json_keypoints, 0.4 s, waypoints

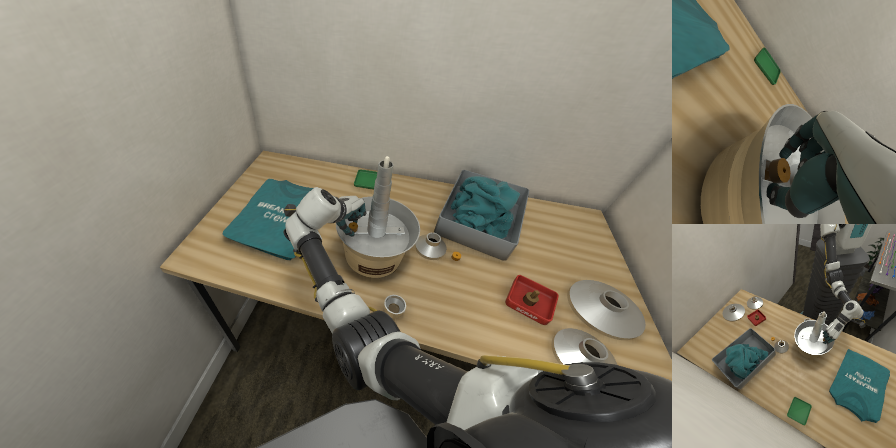R 583 -304 144, -12 -35 -93, 76 -63 14, 18, tips 13 23 124, 15 69 125, 7 43 64, -9 40 58, -21 40 52. Base. Head -23 46. Camera 67 -34 751, 64 -27 -72, -39 -92 0
{"arm": {"points": [597.4, -262.1, 255.3, 568.5, -291.4, 141.0, 597.9, -315.6, 146.2], "thumb": [13.3, 22.9, 124.2], "index": [15.0, 69.3, 124.7], "middle": [6.9, 43.4, 64.2], "ring": [-9.0, 40.5, 57.8], "little": [-21.3, 40.4, 51.6]}, "base": [0.0, 0.0, 0.000], "head": [-0.399, 0.799]}

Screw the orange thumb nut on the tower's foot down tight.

{"arm": {"points": [559.8, -251.3, 249.3, 562.1, -306.2, 140.7, 601.2, -301.1, 146.3], "thumb": [14.7, 22.2, 124.3], "index": [15.0, 70.8, 125.2], "middle": [5.9, 43.2, 72.4], "ring": [-10.1, 41.4, 63.0], "little": [-21.5, 39.1, 58.6]}, "base": [-0.1, -0.1, 0.000], "head": [-0.397, 0.799]}
